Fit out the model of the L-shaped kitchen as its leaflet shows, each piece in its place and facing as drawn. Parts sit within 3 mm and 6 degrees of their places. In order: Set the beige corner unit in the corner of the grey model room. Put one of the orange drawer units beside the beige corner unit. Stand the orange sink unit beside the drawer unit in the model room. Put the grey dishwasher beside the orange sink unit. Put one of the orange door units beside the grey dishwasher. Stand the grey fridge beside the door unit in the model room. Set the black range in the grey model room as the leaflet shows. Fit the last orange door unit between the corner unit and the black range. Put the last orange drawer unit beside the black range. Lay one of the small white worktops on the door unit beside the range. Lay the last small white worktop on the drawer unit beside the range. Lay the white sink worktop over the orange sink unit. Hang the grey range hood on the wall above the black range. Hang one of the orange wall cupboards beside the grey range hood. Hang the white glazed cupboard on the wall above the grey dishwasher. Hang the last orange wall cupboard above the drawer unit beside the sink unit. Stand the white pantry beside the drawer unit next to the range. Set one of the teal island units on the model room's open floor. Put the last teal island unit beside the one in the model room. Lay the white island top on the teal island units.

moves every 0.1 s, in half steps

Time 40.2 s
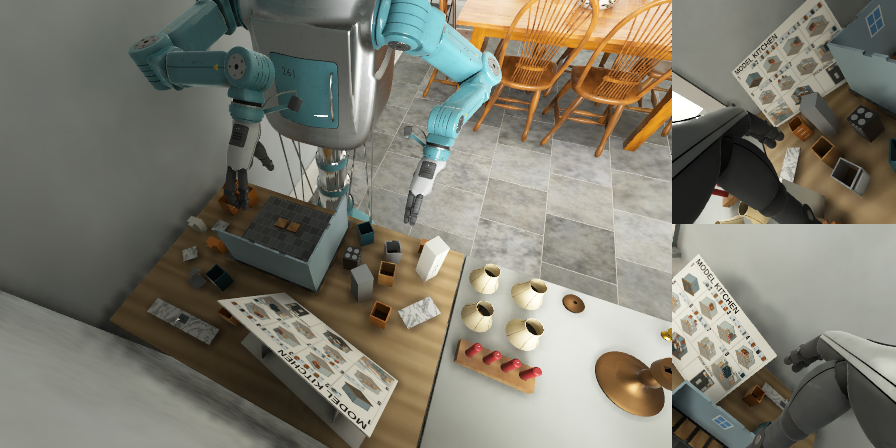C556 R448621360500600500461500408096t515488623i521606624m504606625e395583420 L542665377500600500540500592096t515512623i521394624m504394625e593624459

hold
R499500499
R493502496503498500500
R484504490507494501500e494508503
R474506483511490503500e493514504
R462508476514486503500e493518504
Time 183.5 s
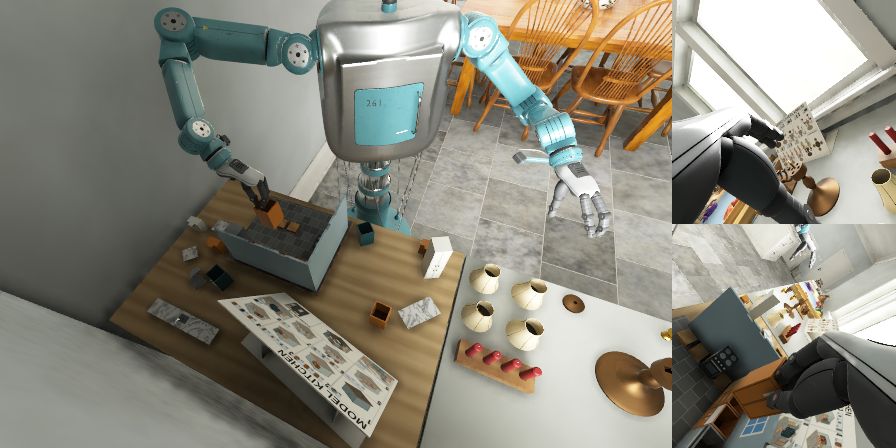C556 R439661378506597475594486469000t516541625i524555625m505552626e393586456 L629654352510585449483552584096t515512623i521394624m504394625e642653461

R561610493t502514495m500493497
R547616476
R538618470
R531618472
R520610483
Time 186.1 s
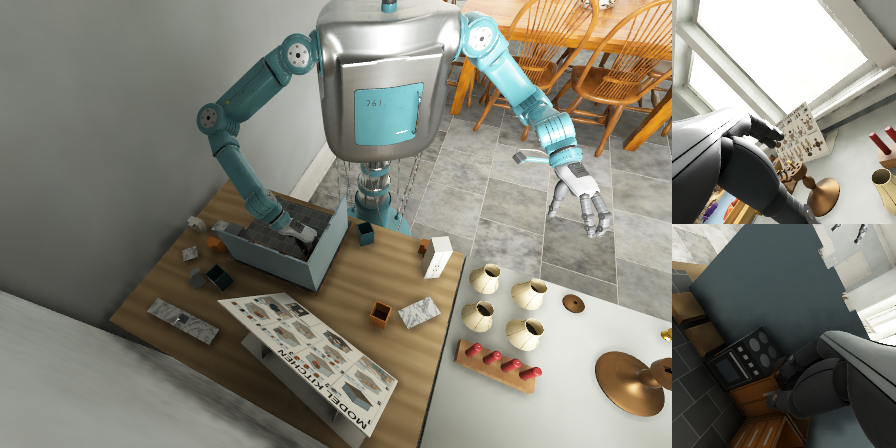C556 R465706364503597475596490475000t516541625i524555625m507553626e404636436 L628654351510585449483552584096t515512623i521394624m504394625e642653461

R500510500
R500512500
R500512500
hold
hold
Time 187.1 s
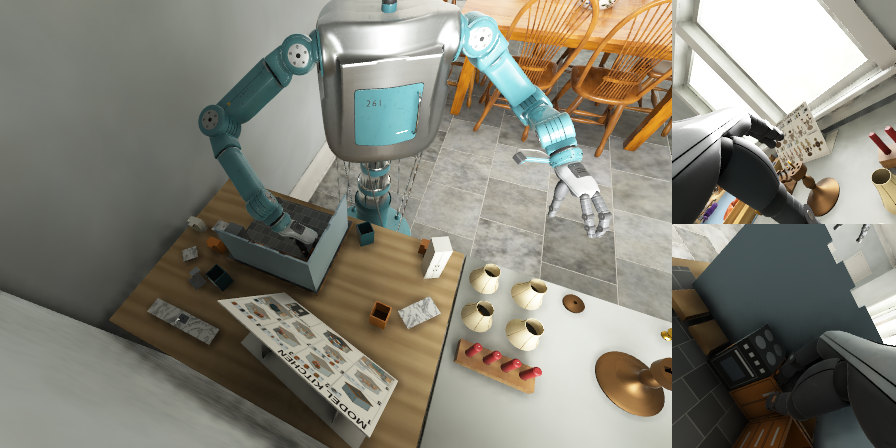C556 R465708364504597475596490475002t516539625i524557625m507554626e405638436 L629654351510585449483552584096t515512623i521394624m504394625e643653461

R500480503t500498500i500503500m500502500
R499468504t500494500i500506500m500507500
R497460506
R493452507t499496499i500502500m499505499
R486444509497500500500i500499500m499501499
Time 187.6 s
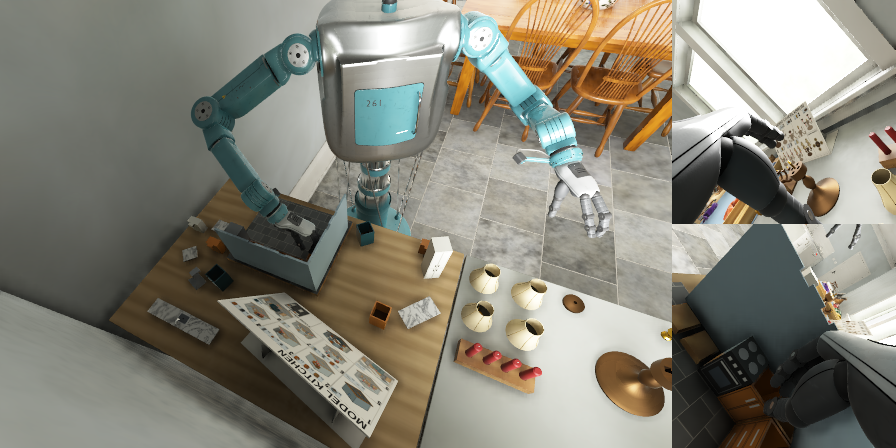C556 R464698366503597474596490475014t516533625i524562625m507561625e401632437 L629654351510585449483552584096t515512623i521394624m504394625e642653461

R479430510497502500500
R476420516497502500500
R483408520497502500500
R500404523497504500500
R541424521497504500500
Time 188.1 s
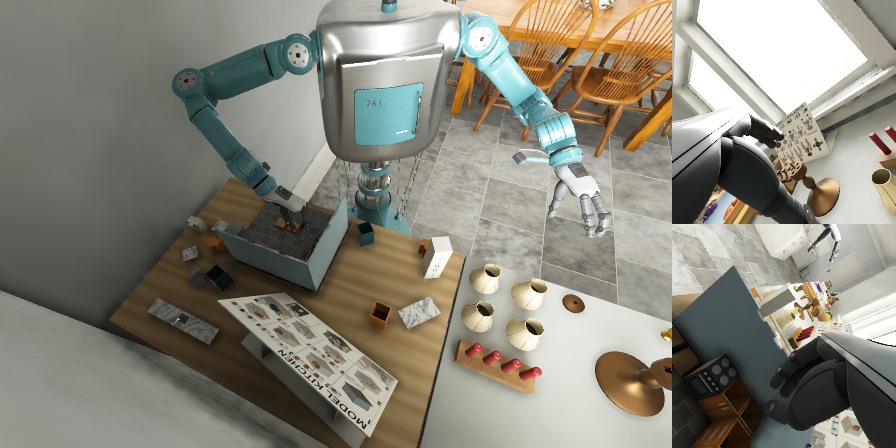C556 R461675370502596471595490472013t515533624i524561625m506561625e395615443 L628654351510585449483552584096t515512623i521394624m504394625e642653461

R582454520497502500500
R605482511496502499500
R607494494494504500500e542582443
R596498466494504500500e559584429
R579498435494504500500
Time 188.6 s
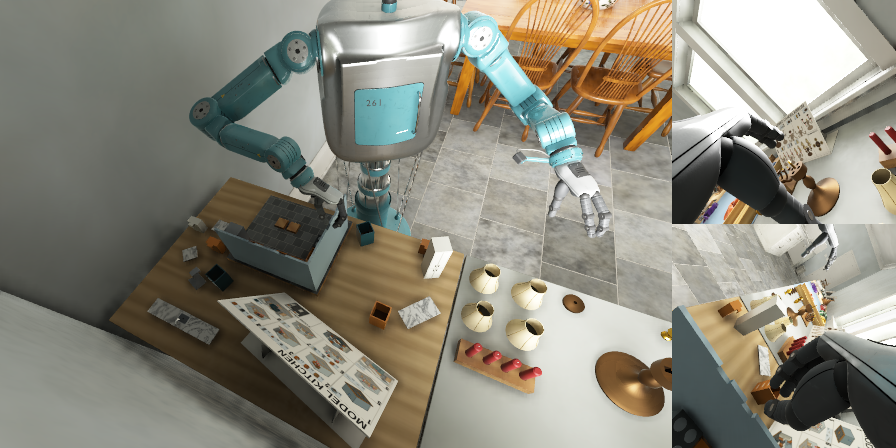C556 R487671367501594467595489470013t515533624i524561625m506561625e403630432 L629654352510585449483552584096t515512623i521394624m504394625e642652461

R553502409494504500500
R529506397494504500500
R517516395
R511534404497504500500
R507554434496504501500
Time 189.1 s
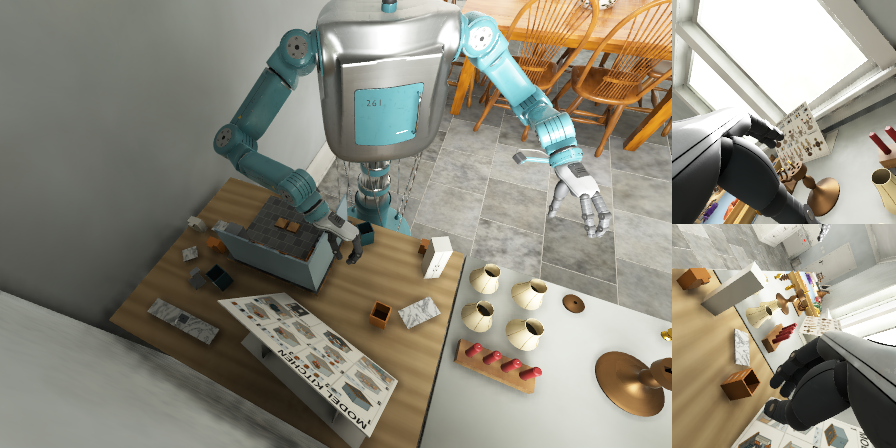C556 R494676341500593464594488467013t515533624i524561625m506561625e420640415 L629654351510585449483552584096t515512623i521394624m504394625e642652461

R501570465494502500500
R497572489
R497560497497502500500
R499534501
hold
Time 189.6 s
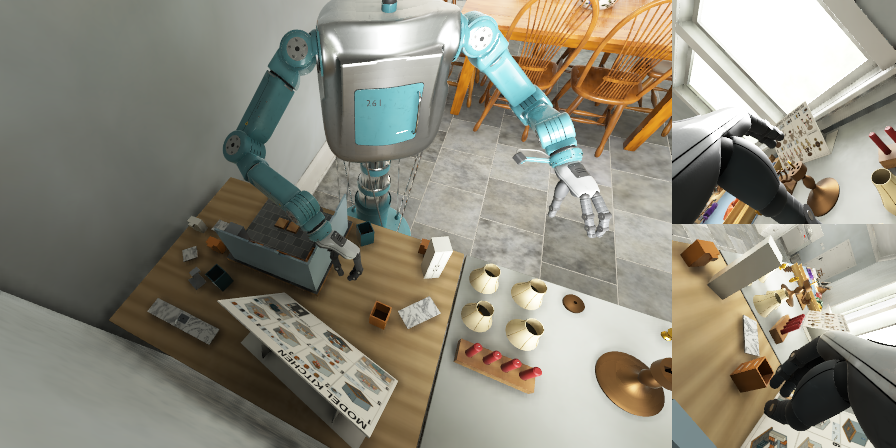C556 R494690339499593462593487467013t515533624i524561625m506561625e424645416 L629654351510585449483552584096t515512623i521394624m504394625e642652461

R499502501
hold
hold
hold
B502503500
B509514500
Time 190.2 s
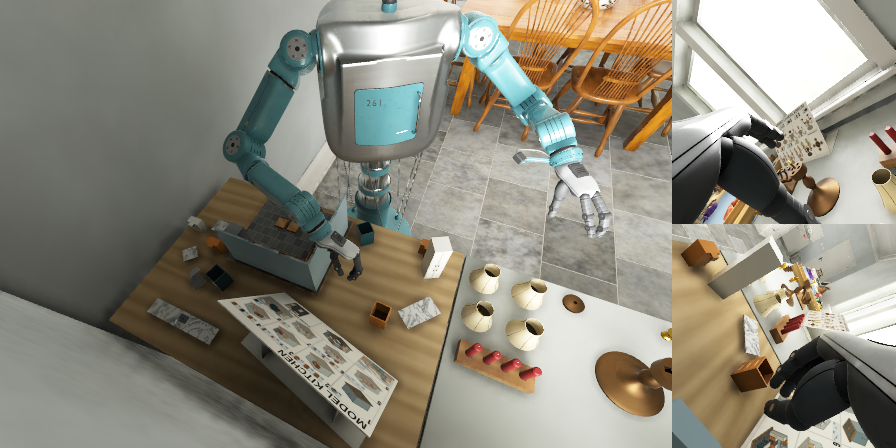C556 R494690339499593462593487467013t515533624i524561625m506561625e424646416 L629654351510585449483552584096t515512623i521394624m504394625e643652461

B516526499
B520532499
B518529499
B511517499
hold
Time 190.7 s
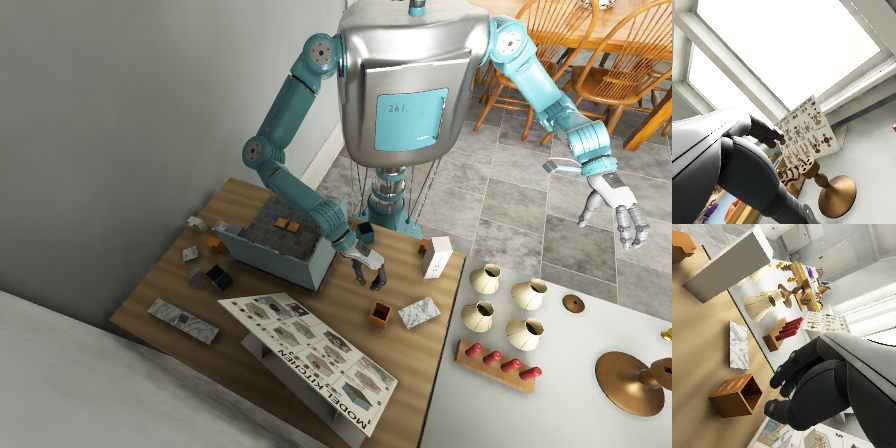C556 R509690331498593462593488466013t515533624i524561625m506561625e439646409 L644655343510585449483552584096t515512623i521394624m504394625e658652453

hold
hold
hold
hold
hold
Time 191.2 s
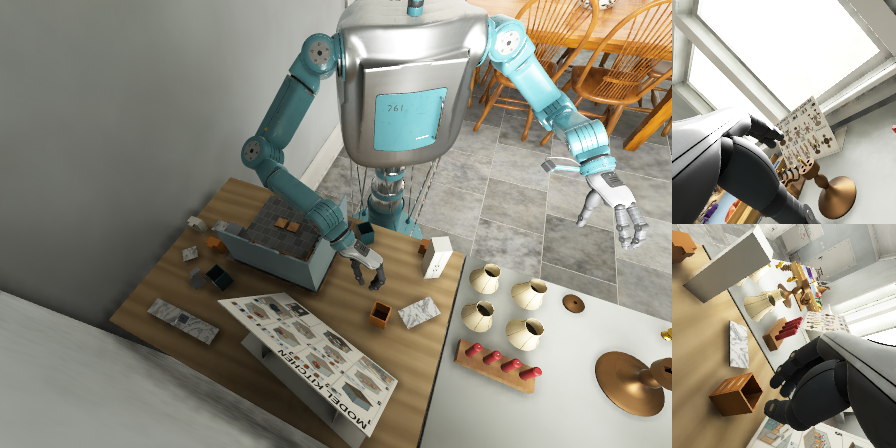C556 R508690331499593462593487466013t515533624i524561625m506561625e438646409 L643655344510585449483552584096t515512623i521394624m504394625e657652453

hold
R517504489499502501500t500495500i500506500m500505500
R534510474497502500500
R552530462494504500500
R561548453490508501500t500498500m500502500
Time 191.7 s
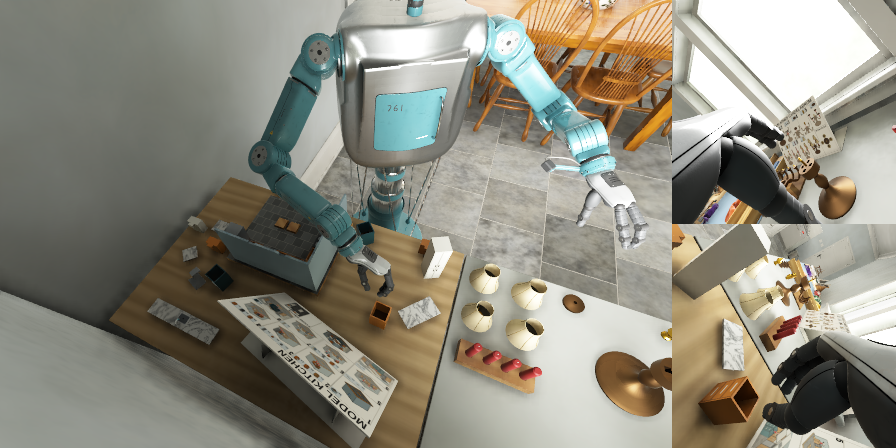C556 R514693327498592460593487465023t515528624i524566625m506566625e445648406 L643654344510585449483552584096t515512623i521394624m504394625e657652453

R555558456490508501500
R542558463493504501500
R521538479
R506514491
hold
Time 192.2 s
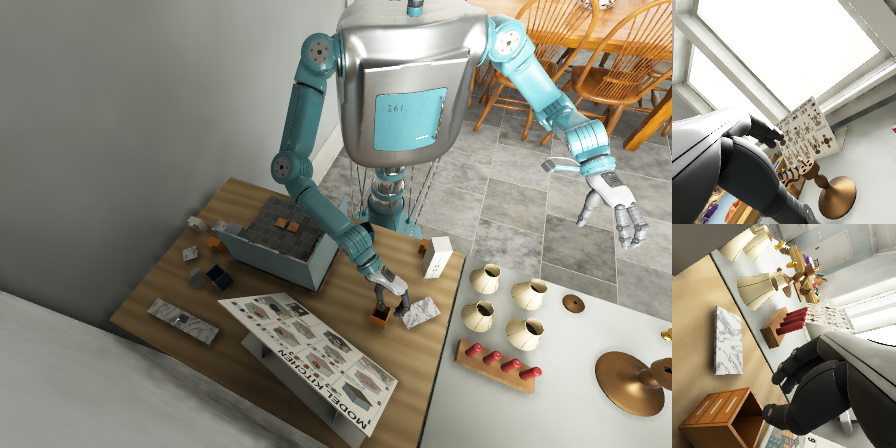C556 R523704319496590456592486462024t515528624i524567625m506566625e458653402 L643654344510585449483552584096t515512623i521394624m504394625e657652453

hold
R497526494499502499500t500503500i500498500m500498500
R494550486t500505500i500495500m500495500
R496550487
R497534489t500504500i500495500m500495500
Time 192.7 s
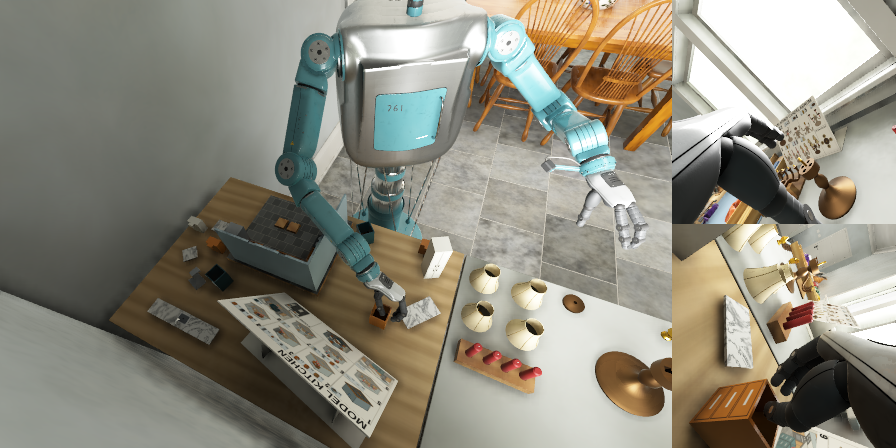C556 R523711317496589456591485462016t515532624i524563625m506562625e462654402 L643654344510585449483552584096t515512623i521394624m504394625e657652453

R497518494t500503500i500495500m500495500
R499506499t500503500i500495500m500495500
Rt500504500i500495500m500495500
Rt500504500i500495500m500495500
Rt500504500i500495500m500495500
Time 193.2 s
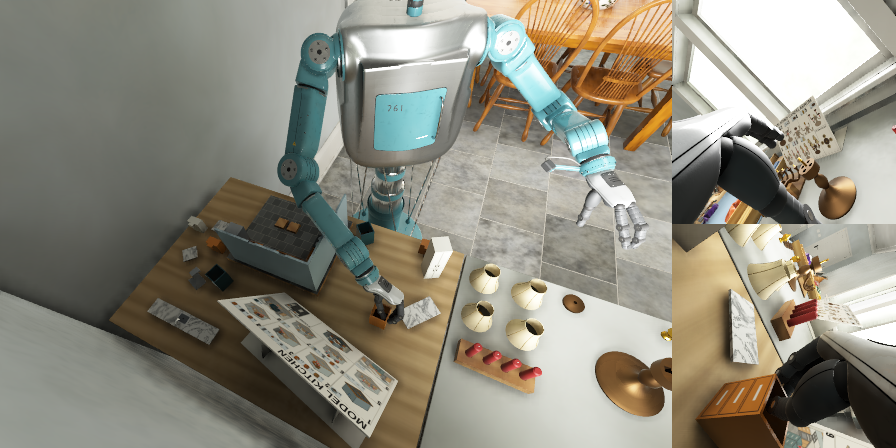C556 R522714316496589455591485462004t515537624i524556626m506555625e463654401 L643654344510585449483552584096t515512623i521394624m504394625e657652453

Rt500504500i500495500m500495500
Rt499500500i500498500m500499500
Rt500505498i499498498m500498498
Rt501511496i498496498m500497497
Rt502514495i498495498m499495497
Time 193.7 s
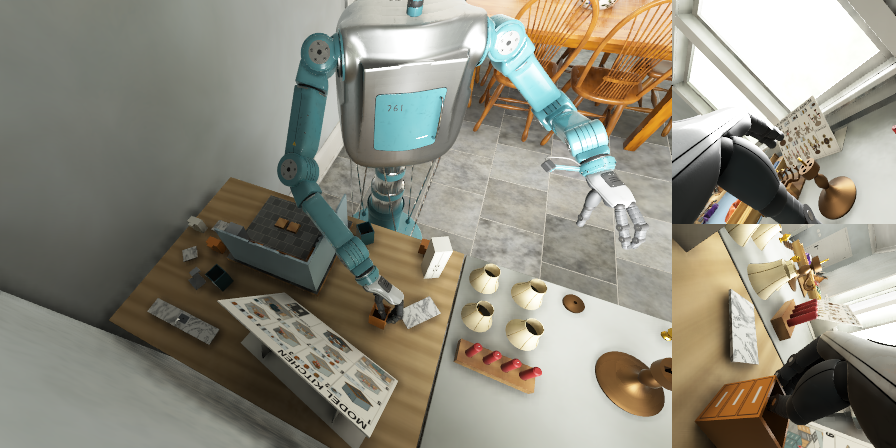C556 R522714316496589455591485462000t515538624i524553625m506553625e463654401 L643654344510585449483552584096t515512623i521394624m504394625e657652453

Rt502512496i499495498
Ri499494497m499494497
R500496500t501511496
R500470500i499494498
R500440500
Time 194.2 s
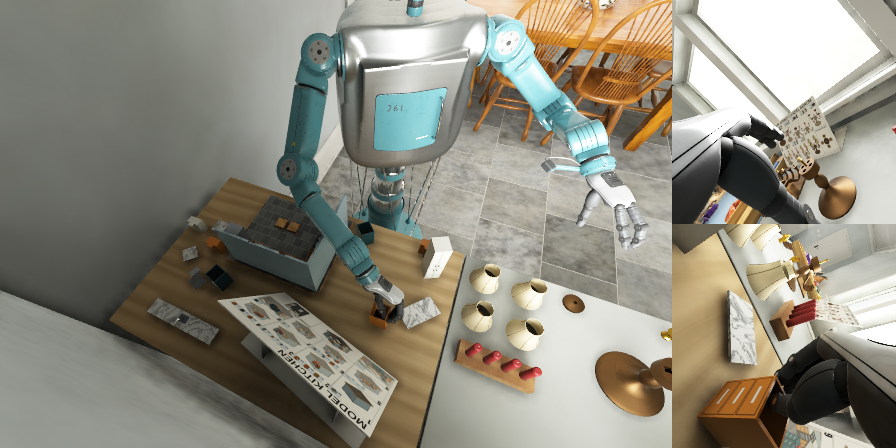C556 R522711316496589456591485462000t515539624i524553625m506553625e462653401 L643654344510585449483552584096t515512623i521394624m504394625e657652453

R500408500
R500384500
R500372500
R500370500
R499370501
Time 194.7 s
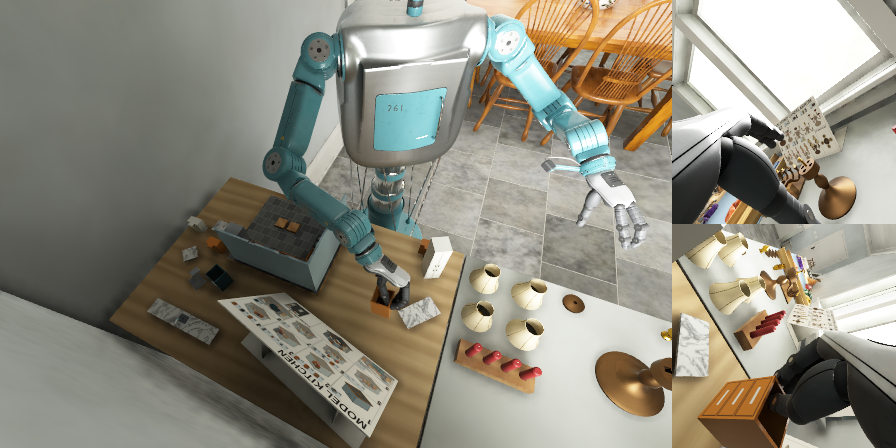C556 R522681316496589455591485462000t515539624i524552625m506553625e454646398 L643654344510585449483552584096t515512623i521394624m504394625e657652453

R494372509500498500500
R483386534500484500500
R466404562500466500500
R451440589501450501500
R441472605501442501500
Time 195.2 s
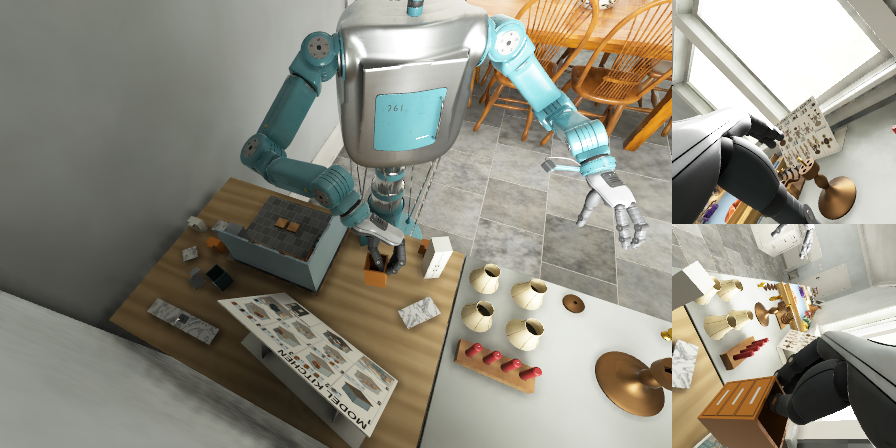C556 R516654328505589455597486482000t515539624i524552625m506553625e441635399 L643654344510585449484552584096t515512623i521394624m504394625e657652453

R437494612503436500500
R437500612503432500500
R439502609501430499500
R441502608501430499500
R442502606503430500500
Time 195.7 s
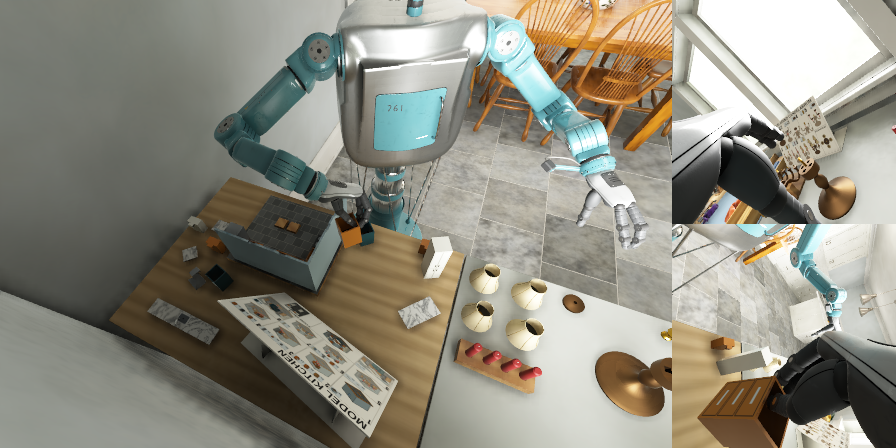C556 R501653358529589466590486541000t515539624i524552625m506553625e423630415 L643654344510585449484552584096t515512623i521394624m504394625e657652453

R442502606501430501500
R441502608500432500500
R438504610503434500500
R438512610503438500500
R444526605503444500500e468458547
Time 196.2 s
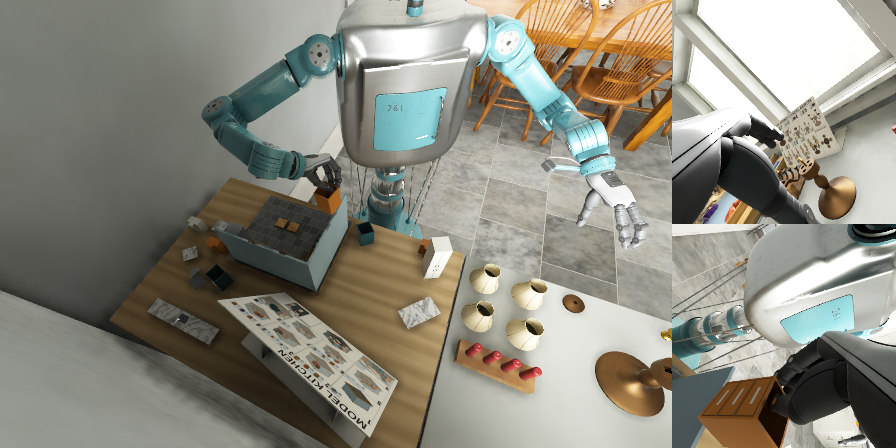C556 R485654388543590488551487585000t515539624i524552625m506553625e414624426 L643654344510585449484552584096t515512623i521394624m504394625e657652453

R458562579503462500500m500495498e476470541
R473598547501480499500e490502530
R492620509500492500500e510542507
R503626483e527568487
R511628472e537578480
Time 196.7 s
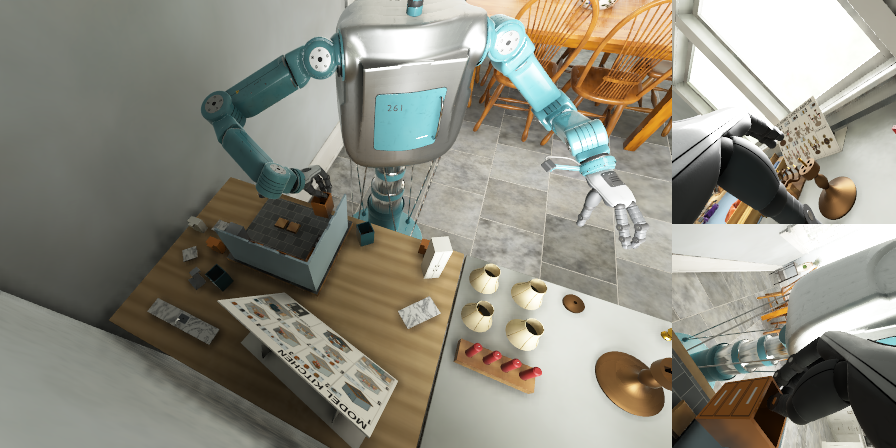C556 R480679398545589497533486593000t515539624i524553625m506553625e414628431 L643654344510585449483552584096t515512623i521394624m504394625e657652453

R511626472e542576480
R510614476e541564481
R506594483
R504554490
R500518497
